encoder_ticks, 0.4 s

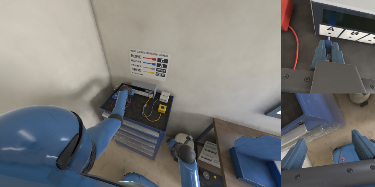R joints -27 -11 132 -2 -93 -140, 407 -60 69, 43 17 -89, -18 -95 -27, 94. L joints 24 38 55 17 -54 -25, 756 455 57, 68 4 -73, 7 -100 0, 15. Torso joints 796. Base. Camera 105 36 768, 66 32 -68, 44 -90 0
1741,1921,3546,2020,990,455,94,2317,2483,2677,2238,1439,1766,15,796,0,0,2048

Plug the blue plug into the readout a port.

1741,1921,3547,2020,990,455,94,2315,2509,2628,2246,1459,1753,0,796,0,0,2048
